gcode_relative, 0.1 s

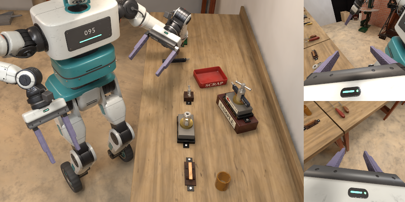R 519 -318 174, 59 0 -81, 0 -100 0, 75. L 355 122 230, 17 -87 -47, -96 -26 14, 128. Base. Camera 1167 -469 979, -57 44 -69, 61 80 1

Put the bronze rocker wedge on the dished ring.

T2 G91 G1 X11.3 Y-2.0 Z-4.2 A0.8 B0.2 C0.9 S128.0
